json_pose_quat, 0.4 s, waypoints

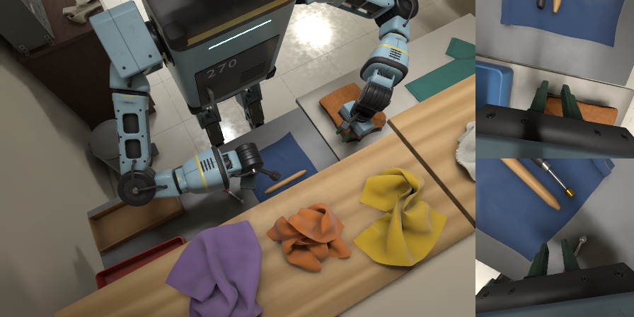R 332 -100 67, 0 0 -100, 82 -57 0, 24. L 354 262 100, 0 -20 -98, -100 1 0, 25. Base. Camera 610 -234 1045, -35 13 -93, 47 88 -6
{"right": {"position": [0.332, -0.100, 0.067], "rotation": [0.002, 0.886, 0.464, 0.000], "gripper": 0.024}, "left": {"position": [0.354, 0.262, 0.100], "rotation": [0.073, 0.698, -0.708, 0.072], "gripper": 0.025}, "base": [0.000, 0.000, 0.000]}

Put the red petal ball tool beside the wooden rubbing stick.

{"right": {"position": [0.295, -0.184, 0.055], "rotation": [0.004, 0.972, 0.233, 0.001]}}
